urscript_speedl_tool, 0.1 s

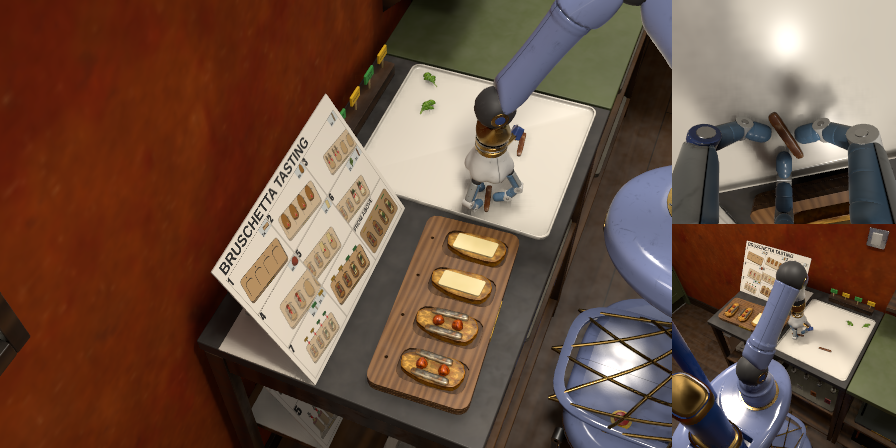R 205 1304 1077, 0 100 0, 31 0 -95, 29, tips 0 -24 133, 19 10 132, -19 11 132. Base. Camera 1309, -6 78 62, 100 7 0

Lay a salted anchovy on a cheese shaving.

speedl(in_tool([0.000, 0.000, 0.000, 0.00, 0.00, 0.00]), a=5)
rq_move(202)
set_thumb([0.000, 0.000, 0.000])
set_index([0.018, 0.008, 0.001])
set_middle([0.000, 0.000, 0.000])
set_base([0.000, 0.000, 0.00])
